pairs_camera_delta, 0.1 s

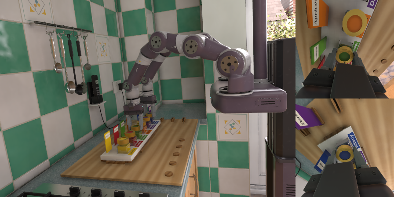R 12 102 1397, 10 98 18, 81 3 -58, 51. L -62 149 1154, 10 98 18, 97 -5 -24, 51. Base. Camera 443, -10 -98 -18

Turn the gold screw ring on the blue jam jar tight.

R: position x=+0 y=+1 z=+1 rotation rx=+2.7 ry=+27.0 rz=+4.8 grip=-10 | L: position x=+0 y=+3 z=+1 rotation rx=+2.3 ry=+28.4 rz=+5.2 grip=-10 | base forward=+0 left=+0 turn_left=+0.0
